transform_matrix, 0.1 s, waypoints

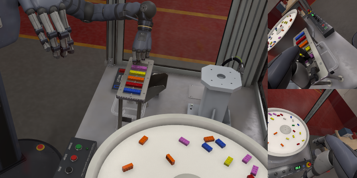R 609 -11 1382, 0 0 -100, 100 0 0, 96, tips 15 -12 123, 21 106 124, 4 106 125, -13 107 122, -28 104 102. L 359 503 976, -2 1 -100, -60 80 2, 4, tips 19 -33 106, 19 -59 108, 7 -45 63, -10 -42 56, -22 -42 51. Base. Camera 1146 -297 1721, -55 56 -62, 68 73 6
right matrix: 0.000 1.000 0.000 0.609 1.000 0.000 0.000 -0.011 0.000 0.000 -1.000 1.382; gripper: 0.096; thumb: 0.015 -0.012 0.123; index: 0.021 0.106 0.124; middle: 0.004 0.106 0.125; ring: -0.013 0.107 0.122; little: -0.028 0.104 0.102
left matrix: -0.798 -0.602 -0.018 0.359 -0.602 0.798 0.006 0.503 0.011 0.015 -1.000 0.976; gripper: 0.004; thumb: 0.019 -0.033 0.106; index: 0.019 -0.059 0.108; middle: 0.007 -0.045 0.063; ring: -0.010 -0.042 0.056; little: -0.022 -0.042 0.051
base: 0.000 0.000 0.000

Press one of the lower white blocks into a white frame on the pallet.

right matrix: 0.000 1.000 0.000 0.610 1.000 0.000 0.000 -0.011 0.000 0.000 -1.000 1.381
left matrix: -0.798 -0.603 0.009 0.357 -0.603 0.798 0.026 0.502 -0.022 0.015 -1.000 0.975; gripper: 0.000; thumb: 0.019 -0.052 0.095; index: 0.022 -0.041 0.095; ring: -0.011 -0.042 0.057; little: -0.021 -0.041 0.052
base: 0.000 0.000 0.001
